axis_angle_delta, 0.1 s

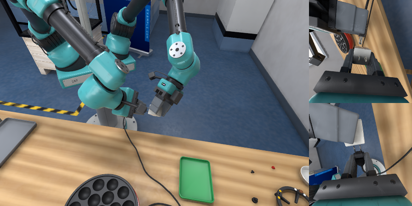R 657 17 130, 1 71 -71, 60 -57 -56, 22. L 715 62 156, 20 -69 -70, 1 71 -70, 35. Camera 1034 -163 565, -60 39 -69, 50 86 5

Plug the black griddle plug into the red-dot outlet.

right position: 0.3 0.2 0.3; rotation: -0.09 0.99 0.09 0.2; gripper: 1.4
left position: 0.0 0.0 0.0; gripper: 2.6
